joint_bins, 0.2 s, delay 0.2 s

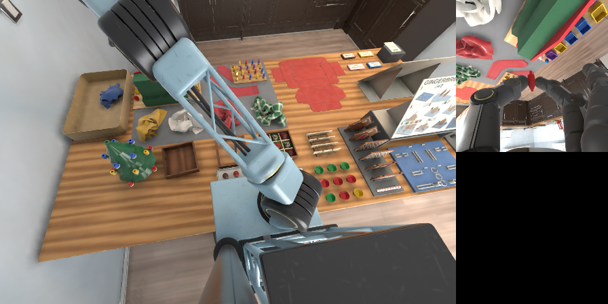R joints -48 47 -22 59 -11 70 4, 825 430 1170, 35 -31 -88, 82 56 13, 9, tips 0 -18 175, 30 94 176, 0 14 177, -30 95 176. Torso joints 525. Base. Camera 1 194 1655, 43 -7 -90, -16 -99 0

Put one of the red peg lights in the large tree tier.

116 132 127 121 128 140 147 0 128 128 128 128 128 128 128 128 128 128 128 128 128 128 128 128
